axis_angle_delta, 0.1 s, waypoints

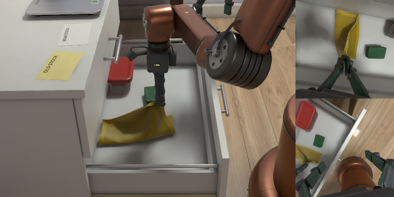R 510 14 273, 0 0 -100, 0 -100 0, 138. L 465 310 127, 1 -1 -100, 64 -77 2, 4. Camera -300 1033 869, 62 -54 -57, -68 -73 -4

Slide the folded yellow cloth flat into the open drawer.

right position: 0.0 0.0 0.0
left position: 0.3 -0.9 -0.4; rotation: -0.01 0.00 1.00 2.5
